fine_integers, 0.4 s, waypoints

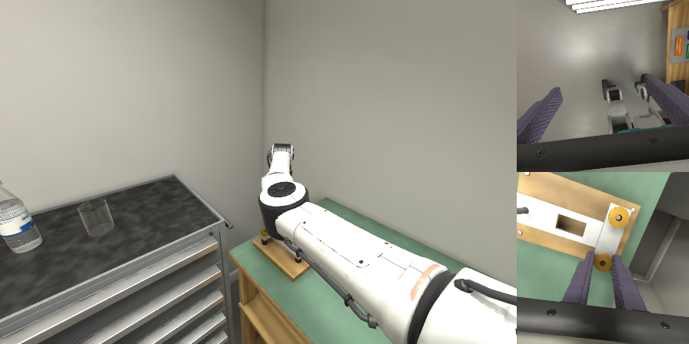R 567 -510 76, 0 0 -100, 99 16 0, 27. L 409 164 319, 0 0 -100, 0 -100 0, 128. Base. Head -40 25. Camera 141 -59 561, 70 -58 -42, -64 -77 0
56686,-50997,7593,20303,23936,-61,2688,40918,16350,31870,31410,23,2,12800,0,0,0,-6958,4372

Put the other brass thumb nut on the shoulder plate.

56690,-51002,7594,27812,14597,-75,5,40928,16332,31871,31412,24,0,12800,-7,-2,-3,-6952,4373
